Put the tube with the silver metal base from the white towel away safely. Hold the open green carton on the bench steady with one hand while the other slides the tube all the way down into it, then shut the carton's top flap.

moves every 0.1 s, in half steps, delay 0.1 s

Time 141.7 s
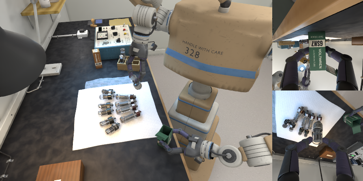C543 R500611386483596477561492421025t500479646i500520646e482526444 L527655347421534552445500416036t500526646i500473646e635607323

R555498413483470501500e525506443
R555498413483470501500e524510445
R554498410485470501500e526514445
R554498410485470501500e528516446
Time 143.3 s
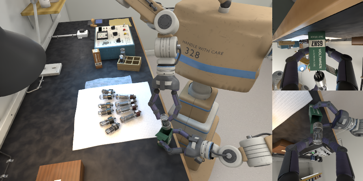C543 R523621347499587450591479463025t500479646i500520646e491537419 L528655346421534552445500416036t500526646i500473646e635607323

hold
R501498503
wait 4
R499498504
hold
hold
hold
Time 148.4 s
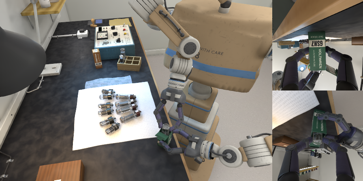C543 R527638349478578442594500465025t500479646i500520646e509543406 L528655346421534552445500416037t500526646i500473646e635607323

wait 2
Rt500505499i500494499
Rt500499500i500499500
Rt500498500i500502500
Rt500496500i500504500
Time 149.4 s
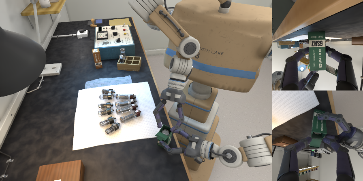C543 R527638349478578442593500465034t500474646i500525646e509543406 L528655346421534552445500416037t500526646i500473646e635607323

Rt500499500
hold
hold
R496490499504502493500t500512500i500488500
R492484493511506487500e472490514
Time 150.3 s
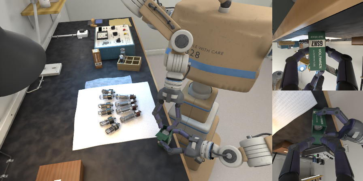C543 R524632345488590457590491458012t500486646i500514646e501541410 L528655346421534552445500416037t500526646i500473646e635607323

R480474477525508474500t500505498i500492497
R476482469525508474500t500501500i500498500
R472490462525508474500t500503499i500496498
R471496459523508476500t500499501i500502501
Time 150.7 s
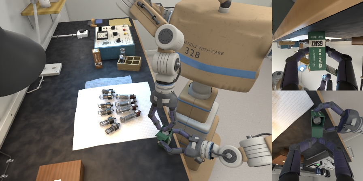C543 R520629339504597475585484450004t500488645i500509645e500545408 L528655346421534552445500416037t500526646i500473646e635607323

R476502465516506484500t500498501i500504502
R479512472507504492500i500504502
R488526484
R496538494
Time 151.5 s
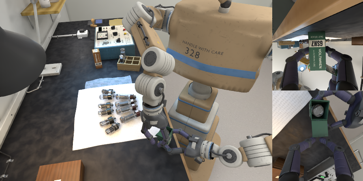C543 R516640333511598482582481446009t500487646i500513646e503557401 L528655346421534552445500416037t500526646i500473646e635607323

R506474513
R508464515
R510466520
R512474527
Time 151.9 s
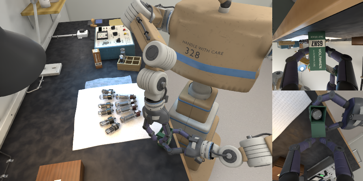C543 R518634335511598482582481446009t500487646i500513646e502552404 L528655346421534552445500416037t500526646i500473646e635607323

R517482531
R519486533e491480514
R521496534
R521506534 Lt500498500i500511497
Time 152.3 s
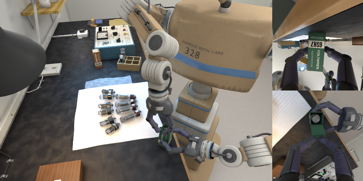C543 R521631341511598481582481446009t500487646i500513646e499548407 L528655347422534552445500417038t500523645i500469647e635607323

R519514533
R517516531i500501501 Li500515497
R515522530i500501502
R514532528t500502500i500499501
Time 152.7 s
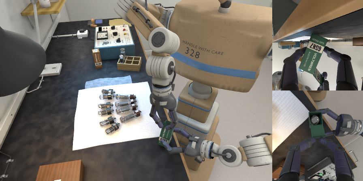C543 R525631345511597480582479446009t500486646i500512644e496547409 L528656348422534552444500417042t500523645i500464648e635608323

R510538522t500506498i500495499
R505516510t500499500i500500501 L499494502i500514497
R503504509t500498501i500502501 Lt500493498i500512497
R504502508t500496502
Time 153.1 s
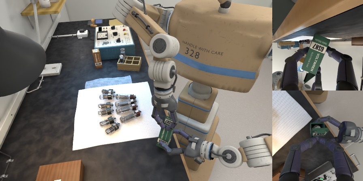C543 R526637348511598482582481446007t500488645i500512646e495549408 L528655347422534552445500416041t500528646i500471647e635607323

Rt500497501i500501500
hold
hold
hold
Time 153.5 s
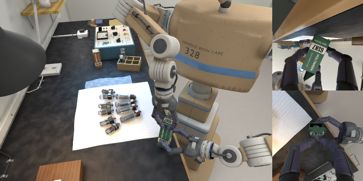C543 R526637348511598482582481446010t500486646i500513646e495549408 L528655347422534552445500417041t500528646i500470647e635607323

R496494499
R492488491
R488480486
R485472481t500501500
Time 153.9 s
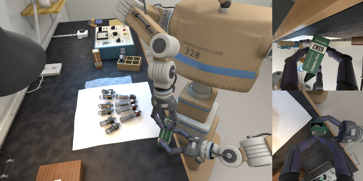C543 R525635346511598482582481446011t500485646i500513646e496549408 L528655346421534552445500416041t500528646i500471647e635607323

R485466481
R485464481
R488468486
R492478491
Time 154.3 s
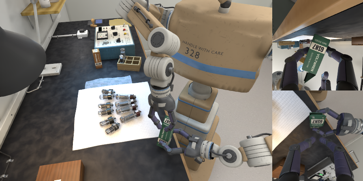C543 R522629342511598482582481446010t500486646i500513646e499547408 L528655346421534552445500416041t500528646i500471647e635607323

R495488496
hold
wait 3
L499500502
L499504502t500495499i500509498
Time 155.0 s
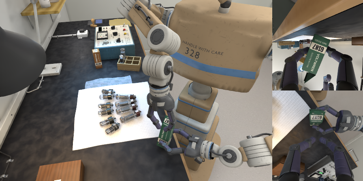C543 R521628341511598482582481446010t500486646i500513646e499547408 L528655346421534552445500416041t500528646i500471647e635607323

Lt500498500i500503500
L499500502t500501500i500499500
L498498499t500503500i500497500
L495496496t500503500i500497500
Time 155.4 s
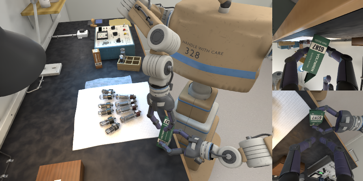C543 R521628341511598482582481446010t500486646i500513646e499547408 L527656346421534552445500416044t500529646i500469647e635608323

L494494494
L494492492t500502500i500499500
R501496503 L496492492
L496492494
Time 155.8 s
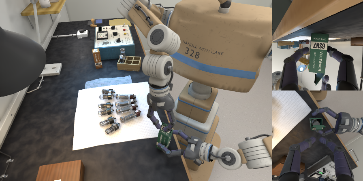C543 R521628341511598482582481446010t500486646i500513646e500547408 L526655344421534552445500416049t500532646i500467647e633607323

L497494497
hold
L499496502
Lt500494500i500505500
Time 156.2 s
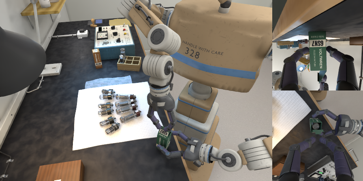C543 R521627341511598482582481446010t500486646i500513646e500546408 L526655343421534552445500416049t500533646i500467647e633607323

hold
Lt500494500i500505500
Lt500494500i500506500
Lt500499500i500506500
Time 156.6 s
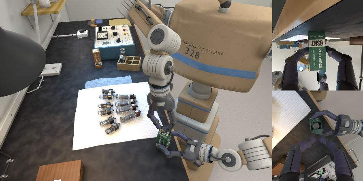C543 R521627341511598482582481446010t500486646i500513646e500546408 L526654343421534552445500416038t500526647i500472647e633607323

Lt500496499i500505499
Lt500494498i500509497
Lt500493498
Lt500492498i500510498
hold
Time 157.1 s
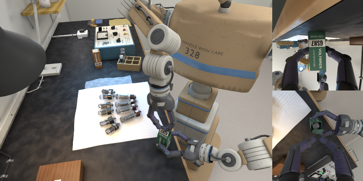C543 R521627341511598482582481446010t500486646i500513646e500546408 L526654343421534552445500416036t500526646i500473647e633607323

hold
L499498502
hold
L499500504
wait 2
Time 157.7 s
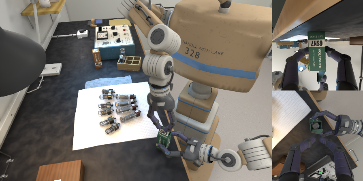C543 R521627341511598482582481446010t500486646i500513646e500546408 L525655343421534552445500416036t500525646i500473647e633607323

R500510500 L501500503
R501520498
R503524503
R507520511
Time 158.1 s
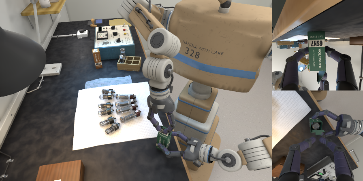C543 R522631340511598482582481446010t500486646i500513646e500549406 L526655343421534552445500416036t500525646i500473647e633607323

R508514513
R508510515
R506510514
R505510512
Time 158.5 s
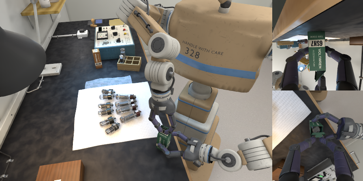C543 R523634343511598482582481446010t500486646i500513646e498550407 L526655343421534552445500416036t500525646i500473647e633607323

R505510510
R505510510
R504508508
R502504507
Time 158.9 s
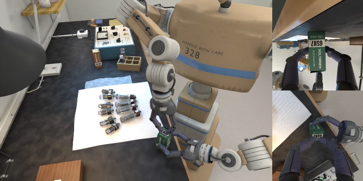C543 R524637344511598482582481446010t500486646i500513646e497551407 L526655343421534552445500416036t500525646i500473647e633607323

R500502506
R501502504
hold
hold
R503498505492502512500t500486500i500512500e513488500
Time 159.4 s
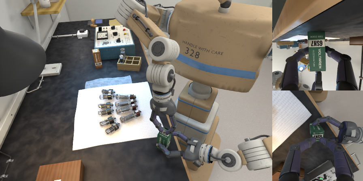C543 R524637344511598482582481446009t500487646i500513646e497551407 L526655343421534552445500416036t500525646i500473647e633607323

R506496506483502526500t500473499i500521500
R506496506477504532500t500470499
R506494506477504532500t500484499
R504494506480502529500t500500501
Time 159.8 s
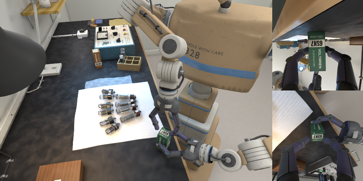C543 R525637345493595471583489446054t500461645i500531647e502547406 L526655343421534552445500416036t500525646i500473647e633607323

R504494506484502524500t500506501
R503496505488502519500
R503496503490502518500
R503496505492502512500t500501500
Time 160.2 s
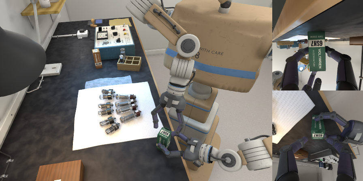C543 R525636345477589461584497446053t500464646i500534647e510545405 L526655343421534552445500416036t500525646i500473647e633607323

R503498505494502506500
R499508504497500503500
R499518504
R499528502
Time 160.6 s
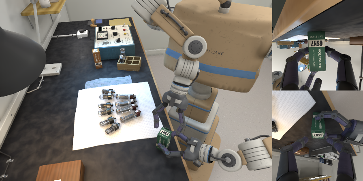C543 R525638345473587458584500445052t500465646i500534646e511546403 L526655343421534552445500416036t500525646i500473647e633607323

R499534502e495536484
R499534504e493538483
R501524504
hold
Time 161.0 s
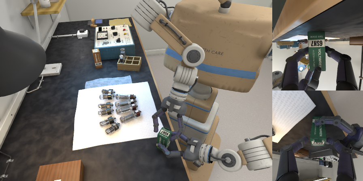C543 R525644345473587458584500445052t500465646i500534646e511552401 L526655343421534552445500416036t500525646i500473647e633607323

R501502503
R499498502
Rt500505500i500495500
hold
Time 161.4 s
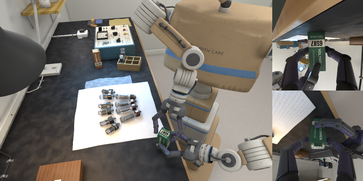C543 R525646345473587458584500445050t500466646i500533647e511553401 L526655343421534552445500416036t500525646i500473647e632607323

Rt500505500i500495500
Rt500505500i500495500
Rt500505500i500495500
Rt500505500i500499500
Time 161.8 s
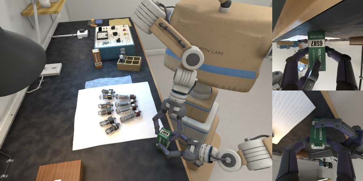C543 R525646345473587458584500445038t500473646i500528647e511553401 L526655343421534552445500416036t500525646i500473647e632607323

Rt500501500i500498500
Rt500503499i500493498
Rt500505498i500490497
Ri500490498
hold
Rt500505499
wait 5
R497496503
hold
hold
hold
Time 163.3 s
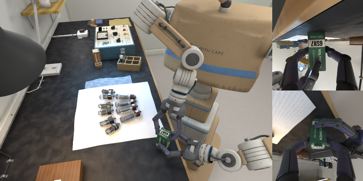C543 R525646345473587458584500445037t500474646i500527647e510553401 L525655343421534552445500416037t500526646i500472647e632607323

Lt500497499i500505498
Lt500499500i500501500
Lt500502500i500498500
Lt500504500i500496500
Lt500511500i500490500
Lt500514499i500488499
Lt500510500i500491500
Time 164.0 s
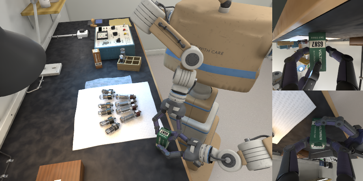C543 R525646345473587458584500445036t500474646i500527647e510552401 L526655343421534552445500416056t500536646i500464647e633607323

Li500496500
Li500499500
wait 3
L504494501
L509492497
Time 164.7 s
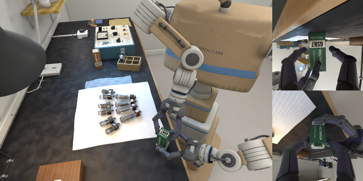C543 R525646345473587458584500445036t500474646i500527647e510552401 L526655343421534552445500416065t500541646i500460647e633607323

R499492504 L523488488
R492480504 L536482478
R473464504499500497500 L545476472
R448452504496500492500 L548476469
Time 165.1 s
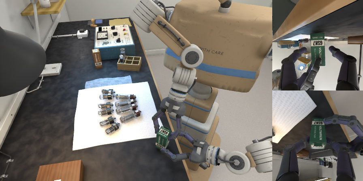C543 R523642345473587458584499445036t500474646i500527647e508550403 L533652339421534551445500416065t500541646i500460647e639604321

R420448506494498487500 L541480477
R396450509492496485500 L528486486
R382456513490494484500 L515490492
R377464517488494486500e387502598 L507494498
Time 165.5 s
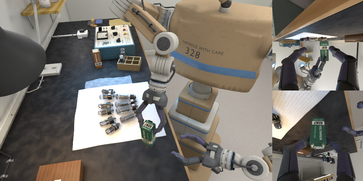C543 R503632346483586452585488448036t500474646i500527647e485546417 L539649334421534551445500416065t500541646i500460647e645602320

R378474521487494487500e403514599
R378480526487494487500e412524602
R375486529487494489500
R378492534486494491500
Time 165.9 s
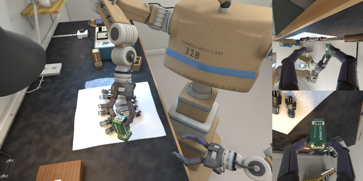C543 R477628350493583444585475454036t500474646i500527647e466550439 L539649334421534552445500416065t500541646i500460647e645602320

R381498544486496491500e444558595
R385502549487496494500
R387506558489498494500
R391508564490500497500
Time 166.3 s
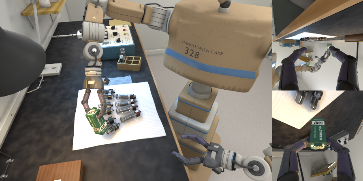C543 R453629360500577437585467459036t500474646i500527647e457560459 L539649335421534552445500416065t500541646i500460647e645602320

R397512572492504499500
R405514581494506500500
R415514588496510501500
R423514595499512502500
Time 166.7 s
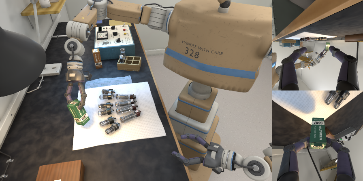C543 R432632376497574433583464457036t500474646i500527647e455568475 L539649335421534552445500416065t500541646i500460647e645602320

R436512601503516505500
R445512606504520506500
R456510610507522504500
R463510616511526506500
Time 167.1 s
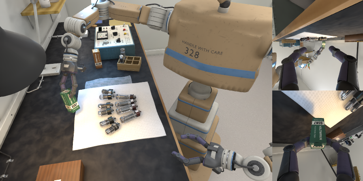C543 R419636399487576436577467446036t500474646i500527647e458574490 L539649335421534552445500416065t500541646i500460647e645602320

R472508619513530506500
R480506620515532507500
R490504623517536506500
R496504623521538507500
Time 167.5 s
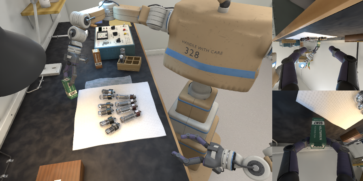C543 R414638424470580448564477427036t500474646i500527647e465583505 L539649335422534552445500416065t500541646i500460647e645602320

R504502619522540505500
R508500618523542505500
R513502616523542505500e524496531
R515504604522538505500e519480525
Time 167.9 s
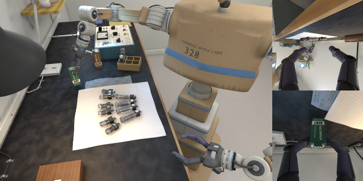C543 R414640450455585472540491409036t500474646i500527647e472587514 L539649335422534552445500416065t500541646i500460647e645602320

R517506579518530502500e511472518
R512510546512520502500e504480508
R506512521506512502500e499486497
R504514508e500488500
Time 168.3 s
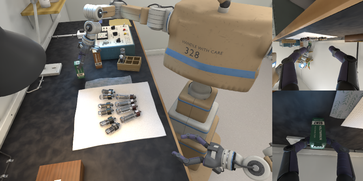C543 R416642462451586487525500403036t500474646i500527647e474583517 L539649335421534552445500416065t500541646i500460647e645602320

R503514503
R504508501502500501500
R502506501
Re495492496
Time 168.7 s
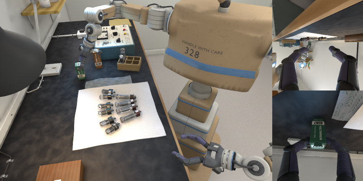C543 R416645462451586488525501403036t500474646i500527647e474583517 L539649335422534552445500416065t500541646i500460647e645602320

R502500501
R504498499
hold
hold
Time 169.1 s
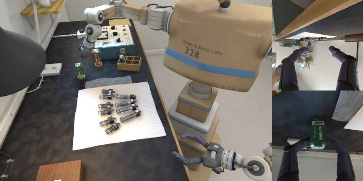C543 R416646462451586488525501403036t500474646i500527647e474582517 L539649335421534552445500416065t500541646i500460647e645602320

hold
hold
hold
L504498499
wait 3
Rt500503499i500496499
Rt500501500i500499500
Rt500498500i500502500
Rt500496500i500504500
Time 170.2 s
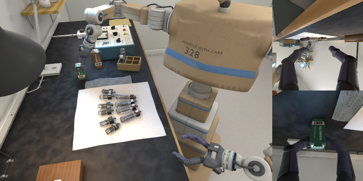C543 R416646462451586488525501403039t500472646i500528647e474582517 L539649334421534552445500416065t500541646i500460647e645602320

Rt500492500i500508500
Rt500493500
hold
Ri500502500
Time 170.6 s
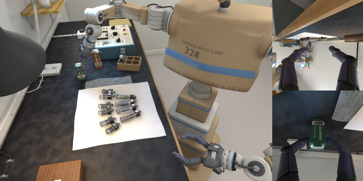C543 R416646462451586488525501403054t500464646i500535647e474582517 L539649334422534552445500416065t500541646i500460647e645602320

hold
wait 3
Re497490497
Re498480499 Le496502501
Re498472499 Le496504501
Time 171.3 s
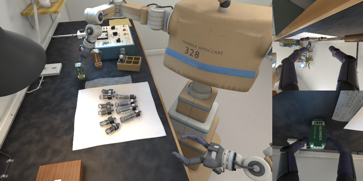C543 R416646462451586488525501403054t500464646i500535647e474580518 L539649334422534552445500416065t500541646i500460647e645602320

Re497470495
Re499470497 Le497494497
Re499468496
R502496501498500499500e499470496
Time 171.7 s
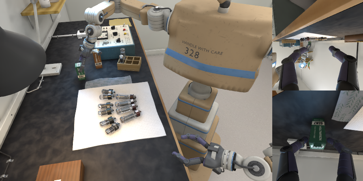C543 R416646462451586488525501403054t500464646i500535647e475573517 L539649334421534552445500416065t500541646i500460647e645601320

Re498470493
Re497470491
R504496501e497466489
Re498464487
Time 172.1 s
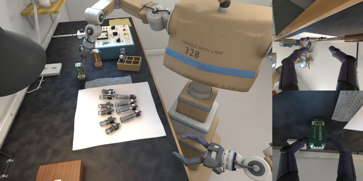C543 R416646462451586488525500403054t500464646i500535647e475566516 L539649334422534552445500416065t500541646i500460647e645601320

Re499460485
Re497462482
Re496464480
R510490503
